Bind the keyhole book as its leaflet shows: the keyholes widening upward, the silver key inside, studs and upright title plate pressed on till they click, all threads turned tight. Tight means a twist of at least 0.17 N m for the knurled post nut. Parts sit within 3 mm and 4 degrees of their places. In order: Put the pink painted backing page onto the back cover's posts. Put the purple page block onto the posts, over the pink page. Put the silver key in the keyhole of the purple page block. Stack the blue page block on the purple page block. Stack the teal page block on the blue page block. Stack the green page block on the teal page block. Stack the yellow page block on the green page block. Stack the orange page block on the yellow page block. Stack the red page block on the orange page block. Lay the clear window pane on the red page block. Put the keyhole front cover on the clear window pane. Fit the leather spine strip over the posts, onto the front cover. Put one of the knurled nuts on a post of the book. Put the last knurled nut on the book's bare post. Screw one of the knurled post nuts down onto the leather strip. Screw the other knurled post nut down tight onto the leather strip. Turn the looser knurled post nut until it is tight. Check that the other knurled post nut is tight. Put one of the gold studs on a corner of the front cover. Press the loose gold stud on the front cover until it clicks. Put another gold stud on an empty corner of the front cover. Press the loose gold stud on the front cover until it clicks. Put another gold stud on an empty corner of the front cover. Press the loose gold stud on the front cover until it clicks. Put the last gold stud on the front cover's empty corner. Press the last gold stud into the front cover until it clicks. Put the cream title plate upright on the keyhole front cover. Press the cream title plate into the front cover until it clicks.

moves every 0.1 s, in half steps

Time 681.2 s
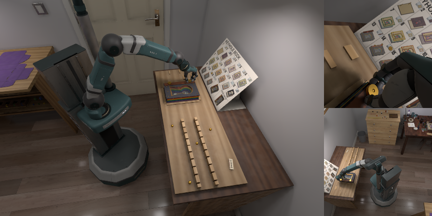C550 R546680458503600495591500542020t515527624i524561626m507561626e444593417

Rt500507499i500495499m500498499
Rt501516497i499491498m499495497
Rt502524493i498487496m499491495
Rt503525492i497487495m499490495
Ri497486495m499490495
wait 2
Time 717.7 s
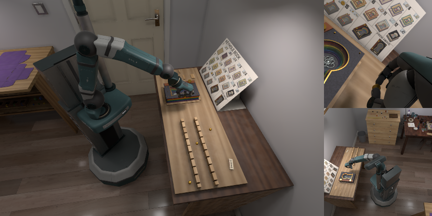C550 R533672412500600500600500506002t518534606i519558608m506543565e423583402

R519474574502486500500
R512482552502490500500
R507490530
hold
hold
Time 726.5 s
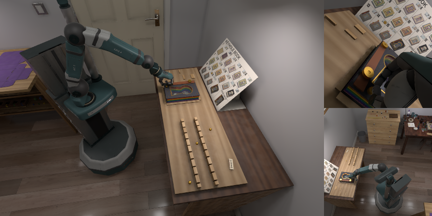C550 R506682445500600500599500512000t518540607i519552609m507543574e402586429

R498514500t500502498i501497498
R500516500m500500498
R500518500t500501498m500500497
R498518500t501505498i501495497
R498516500t502512494i502489494m500500497
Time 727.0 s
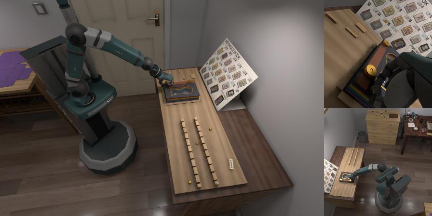C550 R506684445501600500599499512000t518540605i520551606m507543571e403586429

Rt503517490i503484490m500500497
Rt503518490i503484490m500500497
Rm500500497
Rm500500497
Rm500500497
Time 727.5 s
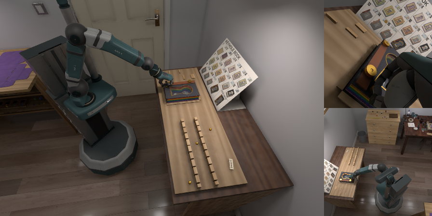C550 R506684445501600500599499512000t517540605i520550606m507543566e403586429

R499504498t503515491i503487491m500500499
R500484498t501505497i500498497m500500502
R506466491500502502500t500492500i498511500m500500505
R515454481500504500500t500487502i498516501
R532466460500510500500t500488502
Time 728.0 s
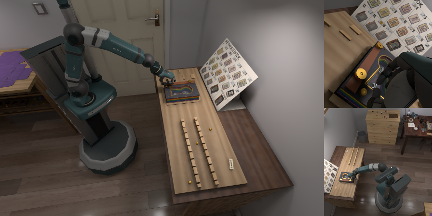C550 R508677442500600500600500509006t517532606i518563607m507543570e401586429

R549486433500514500500t500493501m500500502
R560498413500518500500m499500505
R560502405500518500500
R555502400500518500500
R551504397499518498500
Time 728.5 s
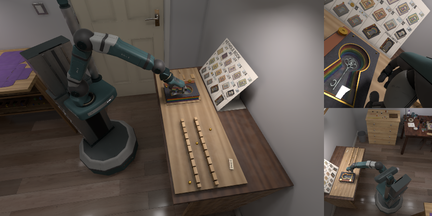C550 R523677420499600500600501493013t517527606i517567608m506543574e412590424

R545504398499518498500
R541502399500516500500
R531502411500514500500
R522502431499510498500
R513500456499506498500
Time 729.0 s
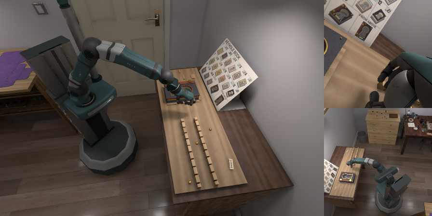C550 R532677398500600500598500481013t517527606i517567608m506543574e421597416

hold
R500500492
hold
hold
B503500500
